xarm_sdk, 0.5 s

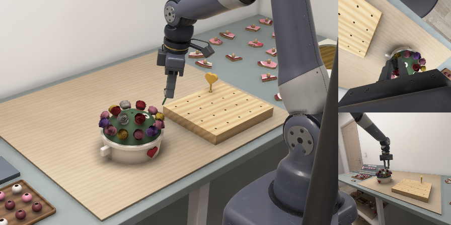R 508 9 182, 6 7 -100, -74 67 0, 20. Base. Camera -461 935 881, 63 -60 -50, -68 -74 3
arm.set_servo_cartesian([507.6, 8.8, 181.7, -179.9, 5.4, -132.1])
arm.set_gripper_position(154)
base.move(0.0, 0.0, 0.0)

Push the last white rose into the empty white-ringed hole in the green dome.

arm.set_servo_cartesian([509.7, 51.4, 177.3, -180.1, 9.8, -132.2])
arm.set_gripper_position(94)
